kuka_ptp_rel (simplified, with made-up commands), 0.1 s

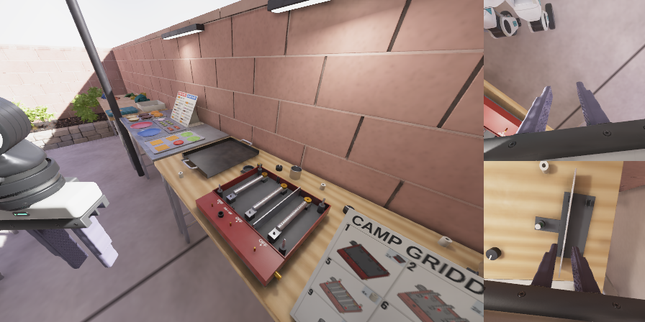R joints 105 101 -92 96 -91 103 52, 301 -594 1009, 0 0 -100, -84 -55 0, 26. L joints 115 68 -94 128 -71 99 -118, 330 270 1065, 0 0 -100, 0 100 0, 47. Torso joints 387. Base. Camera 160 -3 1379, 85 -3 -52, -3 -100 0

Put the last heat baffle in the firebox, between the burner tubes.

R: PTP_REL {A1 -0.65, A2 -0.06, A3 -0.68, A4 -0.52, A5 -0.10, A6 -1.33, A7 -0.44}
L: PTP_REL {A1 0.01, A2 -0.05, A3 0.01, A4 -0.01, A5 0.02, A6 0.01, A7 0.03}
